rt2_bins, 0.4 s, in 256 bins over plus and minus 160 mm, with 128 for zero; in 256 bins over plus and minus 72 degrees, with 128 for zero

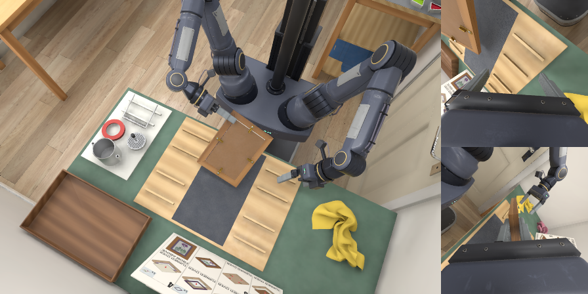R 341 -49 203, -1 92 -39, 49 35 80, 18. L 417 230 116, 25 -45 -86, -42 75 -52, 110. Base. Camera 776 135 1113, -33 -17 -93, -46 89 0

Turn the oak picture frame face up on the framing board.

0 172 128 179 120 186 101 255 128 128 128 128 128 128 0 128 128 128
